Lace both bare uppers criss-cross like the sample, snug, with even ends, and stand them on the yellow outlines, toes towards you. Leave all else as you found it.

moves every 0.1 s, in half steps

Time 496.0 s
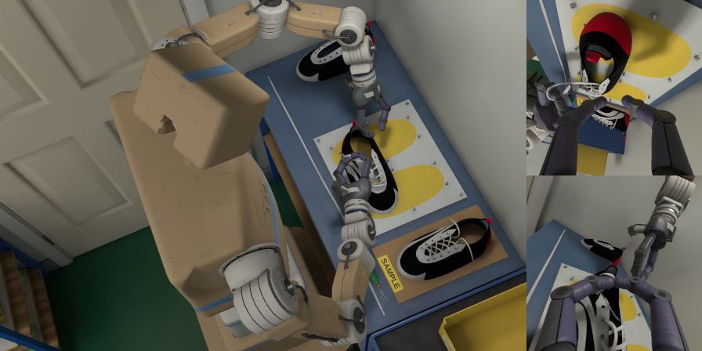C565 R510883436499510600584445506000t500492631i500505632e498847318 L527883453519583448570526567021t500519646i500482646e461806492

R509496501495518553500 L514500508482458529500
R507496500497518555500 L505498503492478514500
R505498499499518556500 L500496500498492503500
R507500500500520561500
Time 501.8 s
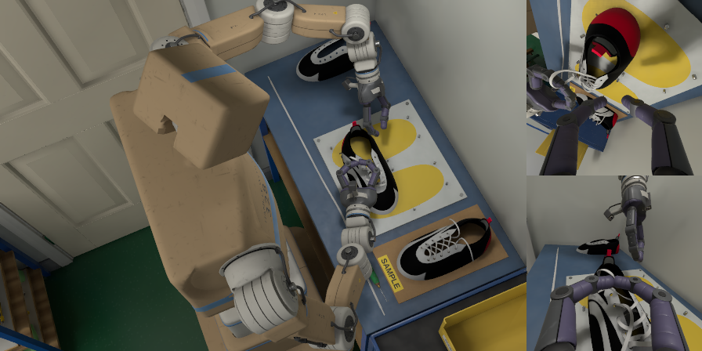C565 R514886433507513599599491494000t500492631i500505632e492850316 L528883454519582446557535574021t500519646i500482646e464806489

R507492507502520567500
R509494505501520564500
R507494504502516546500
R502496501501510529500
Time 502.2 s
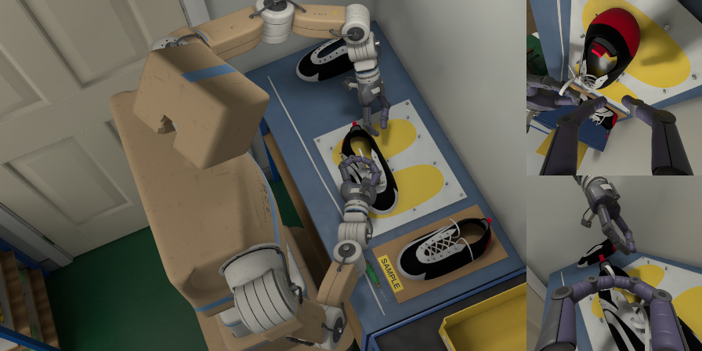C565 R516886435514515598594530482000t500492631i500505632e486852318 L528883455519582446557535574021t500519646i500482646e464806489

R500496500501506514500
hold
hold
hold
hold
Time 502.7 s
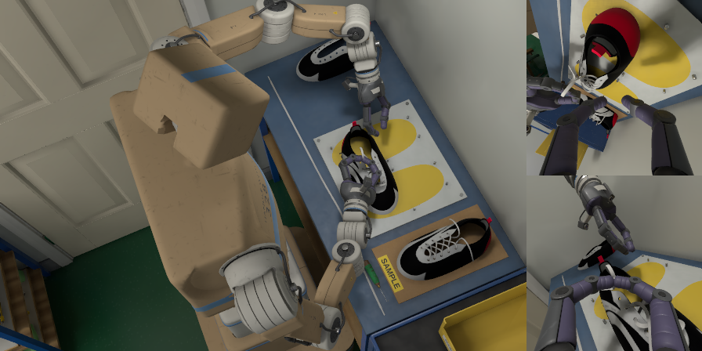C565 R516886435515516598592534480000t500492631i500505632e485852318 L528883455519582446557535574021t500519646i500482646e464806489

R505496499499510521500t500505497i500490494e496500502
R512494500499520544500i500492495
R512494503498526557500t500504498
R512494503499524556500i500493496
